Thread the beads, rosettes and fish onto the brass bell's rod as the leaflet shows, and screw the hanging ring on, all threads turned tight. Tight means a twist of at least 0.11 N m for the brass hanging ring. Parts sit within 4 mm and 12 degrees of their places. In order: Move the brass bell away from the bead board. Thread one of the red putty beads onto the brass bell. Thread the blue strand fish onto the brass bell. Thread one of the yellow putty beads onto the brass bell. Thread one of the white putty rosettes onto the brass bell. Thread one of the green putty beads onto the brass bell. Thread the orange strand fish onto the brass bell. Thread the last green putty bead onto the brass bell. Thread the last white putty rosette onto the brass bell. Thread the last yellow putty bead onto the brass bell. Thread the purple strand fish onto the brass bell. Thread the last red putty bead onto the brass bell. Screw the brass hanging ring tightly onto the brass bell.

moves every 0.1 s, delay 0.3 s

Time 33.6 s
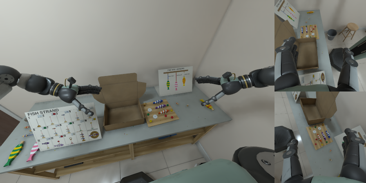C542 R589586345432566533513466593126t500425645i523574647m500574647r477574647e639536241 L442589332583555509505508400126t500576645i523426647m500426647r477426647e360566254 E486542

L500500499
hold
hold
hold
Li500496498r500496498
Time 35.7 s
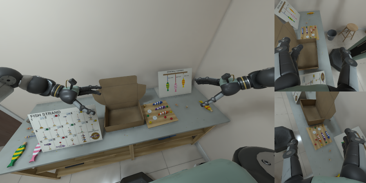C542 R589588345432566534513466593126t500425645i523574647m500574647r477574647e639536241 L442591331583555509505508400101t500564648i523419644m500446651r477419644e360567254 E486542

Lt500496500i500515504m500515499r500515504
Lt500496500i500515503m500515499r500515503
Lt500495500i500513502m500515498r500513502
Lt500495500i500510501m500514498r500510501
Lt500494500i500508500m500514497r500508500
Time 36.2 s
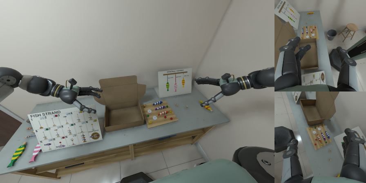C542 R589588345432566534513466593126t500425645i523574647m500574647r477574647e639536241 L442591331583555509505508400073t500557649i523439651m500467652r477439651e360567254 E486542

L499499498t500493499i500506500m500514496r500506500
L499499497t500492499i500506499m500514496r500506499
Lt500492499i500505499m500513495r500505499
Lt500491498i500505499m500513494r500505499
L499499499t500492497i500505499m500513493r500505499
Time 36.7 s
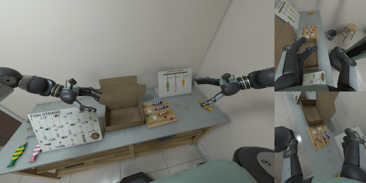C542 R589588345432566534513466593126t500425645i523574647m500574647r477574647e639536241 L442590331583555509505508400040t500548649i523454652m500490647r477454652e360567253 E486542

Lt500492497i500505499m500512493r500505499
Lt500494497i500505499m500512492r500505499 B500501498
Li500505498m500511492r500505498 B499504492
Lt500498499i500504498m500508493r500504498 B497509482
Li500504498m500506494r500504498 B496514473
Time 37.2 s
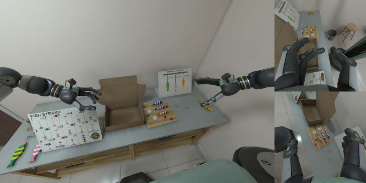C542 R589588345432566534513466593126t500425645i523574647m500574647r477574647e639536241 L442590331583555509505508400010t500537646i523462650m500509637r477462650e360567253 E486542

Li500504498m500504495r500504498 B495519465
Li500504498m500503495r500504498 B494523456
Lm500502496 B493527448
Lm500502496 B493531441
Lm500501496 B492534436
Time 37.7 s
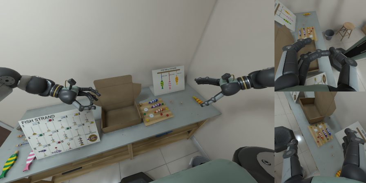C542 R589588345432566533513466593126t500425645i523574647m500574647r477574647e638536241 L442590331583555509505508400000t500535645i523469647m500519628r477469647e360567253 E486542

Lm500501496 B492536430
Lm500501496 B492538426
Lm500501495 B491540423
B490541422
Lm500501495 B491542420
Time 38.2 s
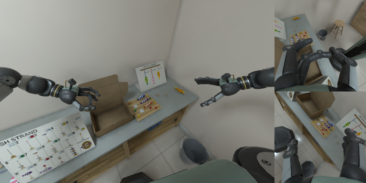C542 R589588345432566534513466593126t500425645i523574647m500574647r477574647e638536241 L442590331583555509505508400000t500535645i523471646m500521621r477471646e360567254 E486542

Lm500501495 B491542421
Lm500501495 B491541422
Lm500501495 B491540422
Lm500500495 B492538426
Lm500500495 B492536431
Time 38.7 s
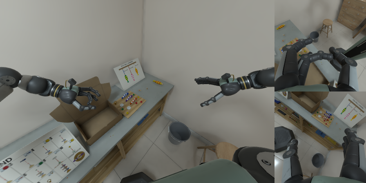C542 R589588345432566534513466593126t500425645i523574647m500574647r477574647e639536242 L442590331583555509505508400000t500535645i523471646m500522614r477471646e360567254 E486542

Lm500500495 B492533437
Lm500500495 B493530442
Lm500500495 B494525451
Lm500500495 B494521459
Lm500499495 B495517466
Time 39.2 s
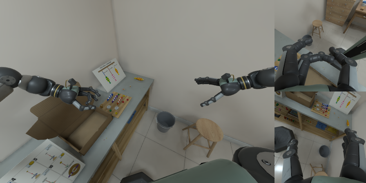C542 R589588345432566534513466593126t500425645i523574647m500574647r477574647e640536246 L442590331583555509505508400000t500535645i523471646m500523606r477471646e361567252 E486542

Lm500499496 B497512476
Lm500499496 B498508485
hold
Lm500500499
hold
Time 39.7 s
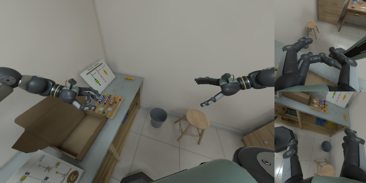C542 R589588345432566534513466593126t500425645i523574647m500574647r477574647e639536242 L442590331583554509505508400000t500535645i523471646m500522598r477471646e361567254 E486542

hold
R500499498
hold
hold
hold
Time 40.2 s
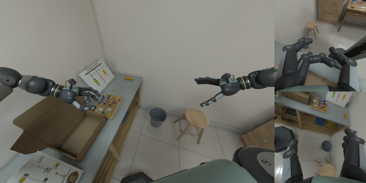C542 R589588345432566533513466593126t500425645i523574647m500574647r477574647e639536241 L442590331583555509505508400000t500535645i523471646m500522597r477471646e360567253 E486542

hold
E508500
E529501
E562502
E594503
E620503
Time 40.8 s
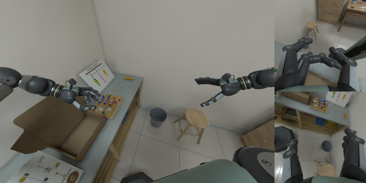C542 R591588344433566535515466593126t500425645i523574647m500574647r477574647e639536239 L444590332583555507504508400000t500535645i523471646m500522597r477471646e361567256 E487542

E633503
E632503
E616503
E587503
E551502
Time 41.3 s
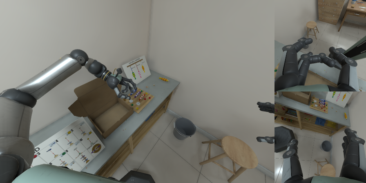C543 R633588287457566562556466575126t500425645i523574647m500574647r477574647e627536172 L498590346577555468457508410000t500535645i523471646m500522597r477471646e389566317 E515543

hold
hold
hold
hold
hold
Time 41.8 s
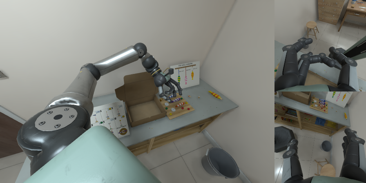C544 R645588224488566574583466544126t500425645i523574647m500574647r477574647e590535123 L547590335556555437422508437000t500535645i523471646m500522597r477471646e437566356 E540544

hold
L495490508499497497500
L491479517498494494500
L486470528496491492500
L483465537495489490500
L479465542494488488500
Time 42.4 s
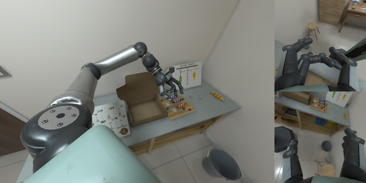C544 R645588223488566575584466543126t500425645i523574647m500574647r477574647e588535122 L547587337559552438424509436000t500535645i523471646m500522597r477471646e436566356 E541544

L477467546493487488500
L475474547493487489500
L474479549494488489500
L471484551494488490500
L470490550493488491500e482499490
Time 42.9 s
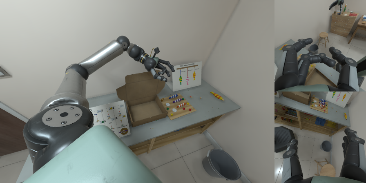C544 R645587223488566575584466543126t500425645i523574647m500574647r477574647e589535122 L537568362581530450445515418000t500535645i523471646m500522597r477471646e418564350 E541544

L467497551493488491500e484501492
L466504550493489492500e489503493
L466510548494489493500
L466515546495489494500
L466521543495490495500
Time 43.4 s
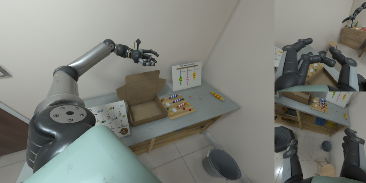C544 R645587223488566575584466543126t500425645i523574647m500574647r477574647e589535122 L520563391594510467466511407000t500535645i523471646m500522597r477471646e409564345 E541544

L467526541495491495500
L467532537495491496500
L468537533496490498500
L469542527497490499500
L471546522498491499500
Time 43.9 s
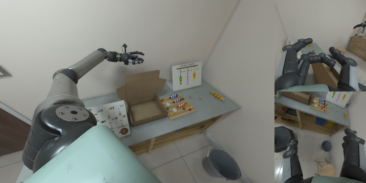C544 R645587223488566575584466543126t500425645i523574647m500574647r477574647e589535122 L502576415599499485485504401000t500535645i523471646m500522597r477471646e409569344 E541544

L472550517498491499500
L476552511498492500500
L478554505499492501500
L481555500500492501500
L483557493500492501500
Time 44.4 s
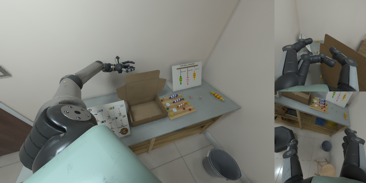C544 R645587223488566575584466543126t500425645i523574647m500574647r477574647e589535122 L487600427600497501501500400000t500535645i523471646m500522597r477471646e412576344 E541544

L486555488500492502500
L490547486500493502500
L494538485500495501500
L497525489501497501500
L498514493501498501500
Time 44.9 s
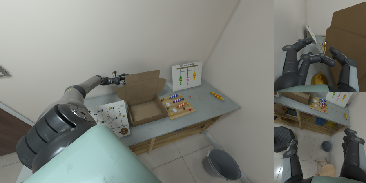C544 R645587223488566575584466543126t500425645i523574647m500574647r477574647e589535122 L478630425599499515515499401000t500535645i523471646m500522597r477471646e413589339 E541544

L499507496
L499504497
hold
hold
hold
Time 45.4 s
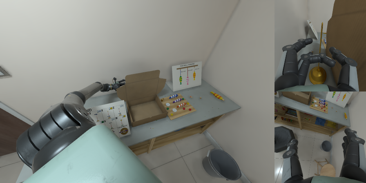C544 R645587223488566575584466543126t500425645i523574647m500574647r477574647e589535122 L477641421598500520520500402000t500535645i523471646m500522597r477471646e412596334 E541544

hold
hold
L501498499
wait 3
L509499500
L518499502
L521499503
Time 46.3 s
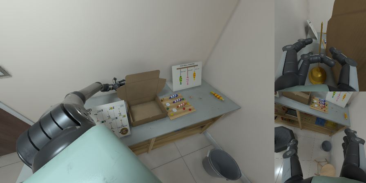C544 R645587223488566575584466543126t500425645i523574647m500574647r477574647e589535122 L477641421598500520520500402000t500535645i523471646m500522597r477471646e412596334 E541544

L521499503
L518499502500499500500
L514499501e503502499
L510499501e502500501
L509499501
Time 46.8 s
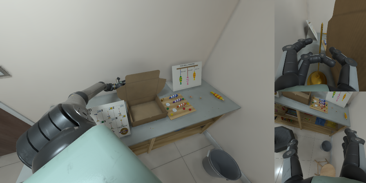C544 R645587223488566575584466543126t500425645i523574647m500574647r477574647e589535122 L487641423598500520520500402000t500535645i523471646m500522597r477471646e416598335 E541544

L508500501
L507500501
L504499500
hold
L501499499
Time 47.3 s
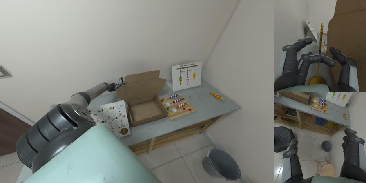C544 R645588223488566575584466543126t500425645i523574647m500574647r477574647e589535122 L493642424598500520520500402000t500535645i523471646m500522597r477471646e418599336 E541544

Lm500499501
Lm500499502
hold
Li500508500m500499503r500508500
L500499499i500511499m500499503r500511499
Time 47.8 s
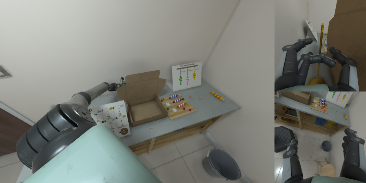C544 R645588223488566575584466543126t500425645i523574647m500574647r477574647e589536122 L494642424598500520520500402000t500535645i523471646m500522597r477471646e418599336 E541544

Li500513496m500499503r500513496
Li500513496r500513496
Li500513495m500500501r500513495
Li500513495m500499500r500513495
Li500512494m500500499r500512494
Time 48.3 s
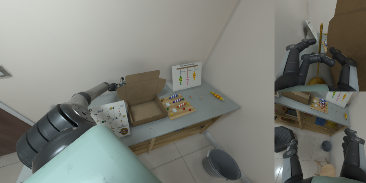C544 R645588223488566575584466543126t500425645i523574647m500574647r477574647e589536122 L494642424598500520520500402000t500535645i523484643m500522598r477484643e418599336 E541544

Li500512494m500500498r500512494
Li500511493r500511493
Li500511493r500511493
Li500510492m500500501r500510492
Li500510492m500500503r500510492
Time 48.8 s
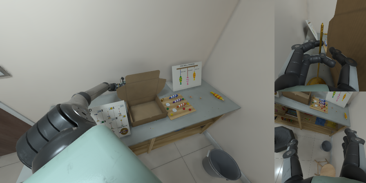C544 R645588223488566575584466543126t500425645i523574647m500574647r477574647e589536122 L494642424598500520520500402000t500534645i523503635m500522596r477503635e418599336 E541544

Lt500499500i500510491m500500505r500510491
Lt500497499i500509491m500499507r500509491
Lt500496498i500509491m500497509r500509491
Li500509491m500495510r500509491
Lt500498498i500509491m500495510r500509491
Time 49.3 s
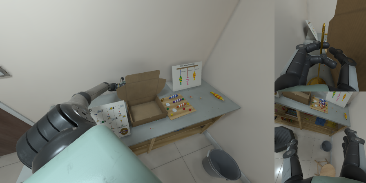C544 R645588223488566575584466543126t500425645i523574647m500574647r477574647e589535122 L494642424598500520520500402000t500532644i523513627m500524594r477513627e418599336 E541544

Lt500498498i500508491
Lt500498498
Lt500498498m500495510
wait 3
L499493499
L499485499
L499477502
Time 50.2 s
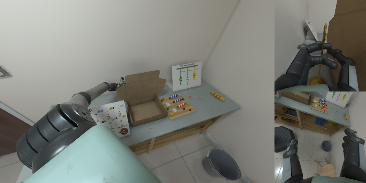C544 R645588223488566575584466543126t500425645i523574647m500574647r477574647e589535122 L494641424598500520520500402000t500527639i523516625m500524593r477515625e418599336 E541544

L498474503
L498476503
L499483502
L499489501
hold
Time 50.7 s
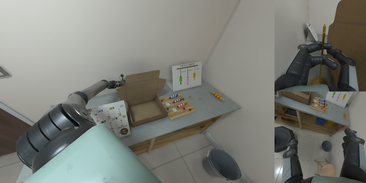C544 R645587222488566575584466543126t500425645i523574647m500574647r477574647e589535121 L493633425598500520520500402000t500527639i523516624m500525592r477517625e415597334 E541544

L500496498
L500496498
hold
hold
L499483501
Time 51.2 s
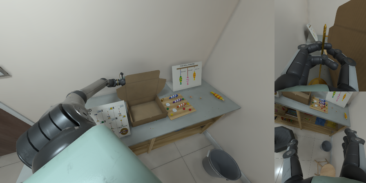C544 R645587222488566574584466543126t500425645i523574647m500574647r477574647e589535121 L493630425598500520520500402000t500527639i523517624m500525592r477517624e413596334 E541544

L498468504
L497457505500500501500
L497452505
L498449506
L498448506
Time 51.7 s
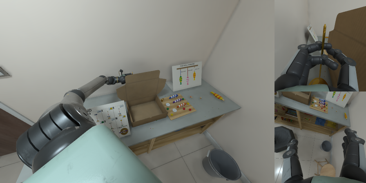C544 R645587222488566574584466543126t500425645i523574647m500574647r477574647e589535121 L493622427598500520520500402000t500527639i523517624m500525592r477517625e412594334 E541544

L498449504
L499448502e492481503
L499447499e492481502
L499447498e493481502
L500452498e495481503
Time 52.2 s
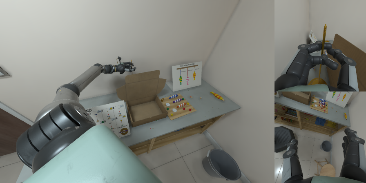C544 R645587222488566574584466543126t500425645i523574647m500574647r477574647e589535121 L492593431598500520520500402000t500527639i523517624m500525592r477517624e406583336 E541544

L500455498
L500465498
L499478498
L499488498
L499492498
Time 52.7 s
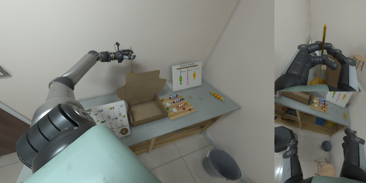C544 R645587223488566575584466543126t500425645i523574647m500574647r477574647e589535121 L492569431598500520520500402000t500527639i523517624m500525592r477517625e403574337 E541544

hold
hold
hold
hold
L500497497
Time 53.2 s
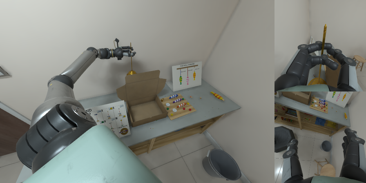C544 R645587222488566574584466543126t500425645i523574647m500574647r477574647e589535121 L491567431598500520520500402000t500527639i523517624m500525592r477517624e403573338 E541544

L500497495
hold
hold
hold
hold
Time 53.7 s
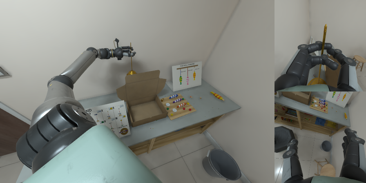C544 R645587222488566574584466543126t500425645i523574647m500574647r477574647e589535121 L491567430598500520520500402000t500527639i523517624m500525592r477517625e403574337 E541544

B503497501
B509492502
B516486503
B523480504
B529475505
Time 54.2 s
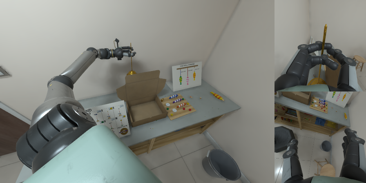C544 R645587223489566575583465543126t500425645i523574647m500574647r477574647e591535122 L492567431598500520520500402000t500527639i523517624m500525592r477517624e404574338 E541544

B533471506
B538467507
B543463508
B546459509
B548457509
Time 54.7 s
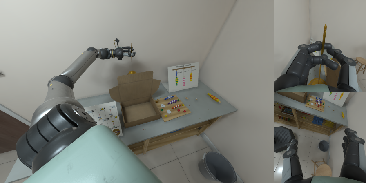C544 R645588223488566574584466543126t500425645i523574647m500574647r477574647e590536122 L492567430598500520520500402000t500527639i523517624m500525592r477517624e403574338 E541544

B551456509
B552456509
B552455510
B551455510
B550456510
